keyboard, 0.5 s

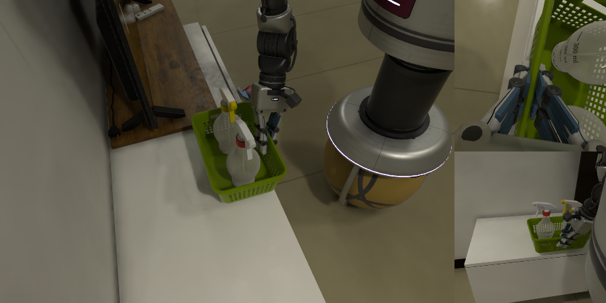R 53 644 545, -12 90 -42, -93 -25 -27, 7. Camera 715, -5 77 63, 100 7 0

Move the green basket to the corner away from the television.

> f15 z11
